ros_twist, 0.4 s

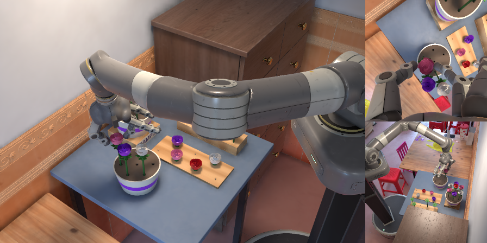R 637 -221 986, -4 -18 -98, -97 -21 8, 39, tips 0 -33 176, 30 124 157, 0 29 178, -30 121 161. Base. Camera 574 713 1827, -11 -75 -65, -99 15 0

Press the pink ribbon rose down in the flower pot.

twist: {linear: {x: -0.002, y: 0.008, z: 0.002}, angular: {x: 0.00, y: 0.00, z: 0.00}}
gripper: {position: 0.019}
thumb: {thumb_x: 0.000, thumb_y: 0.012, thumb_z: -0.003}
index: {index_x: 0.000, index_y: -0.027, index_z: 0.020}
middle: {middle_x: 0.000, middle_y: -0.016, middle_z: -0.003}
ring: {ring_x: 0.000, ring_y: -0.031, ring_z: 0.027}
cmd_vel: {linear: {x: 0.000, y: 0.000}, angular: {z: 0.000}}
